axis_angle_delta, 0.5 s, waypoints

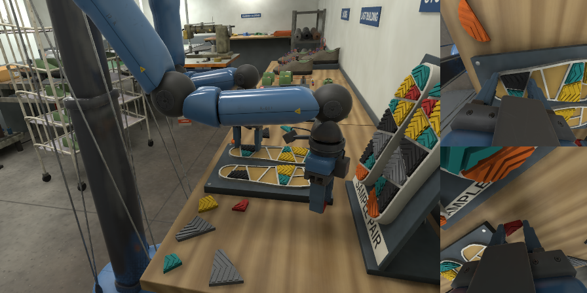R 584 -210 45, 0 1 -100, -38 -92 -1, 40. L 369 86 36, 0 0 -100, 96 -28 0, 64. Base. Camera 525 -781 432, -25 88 -41, 97 26 -5

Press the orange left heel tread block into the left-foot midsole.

right position: -0.6 3.0 0.9; rotation: 0.02 -0.01 1.00 0.5; gripper: 3.4
left position: -0.4 0.8 1.1; rotation: 0.00 0.02 1.00 2.5; gripper: 4.5
base: 0.0 0.0 0.0
